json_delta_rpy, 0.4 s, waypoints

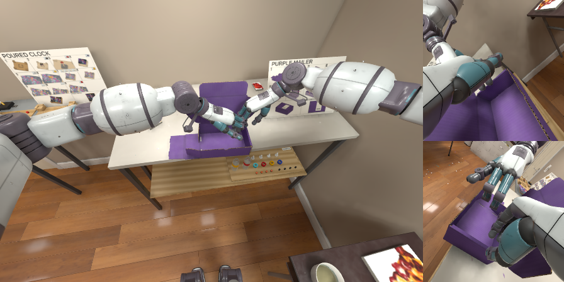R 643 -221 973, 4 10 -99, -5 99 9, 21, tips 21 38 153, 30 78 154, 6 80 154. L 589 -89 980, 19 -13 -97, 1 99 -13, 0, tips 83 -118 98, 33 -100 130, 7 -105 138. Base. Head -4 53. Camera 137 -3 1511, 60 -4 -80, -7 -100 0

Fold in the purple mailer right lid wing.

{"right": {"position": {"x": 2.0, "y": -20.1, "z": 17.3}, "rotation": {"roll": 3.5, "pitch": -0.6, "yaw": 4.7}, "grip": 0.32, "thumb": {"thumb_x": 0.0, "thumb_y": -9.0, "thumb_z": 1.0}, "index": {"index_x": 0.0, "index_y": 8.0, "index_z": 0.0}, "middle": {"middle_x": 0.0, "middle_y": 7.5, "middle_z": 0.3}}, "left": {"position": {"x": 1.4, "y": 5.7, "z": 1.5}, "rotation": {"roll": 1.1, "pitch": 0.9, "yaw": 0.0}, "thumb": {"thumb_x": -0.3, "thumb_y": -0.4, "thumb_z": -0.8}, "index": {"index_x": 0.0, "index_y": -0.1, "index_z": -0.1}, "middle": {"middle_x": -0.2, "middle_y": -0.7, "middle_z": -1.0}}, "base": {"forward": 0.2, "left": 0.0, "turn_left": 0.0}}
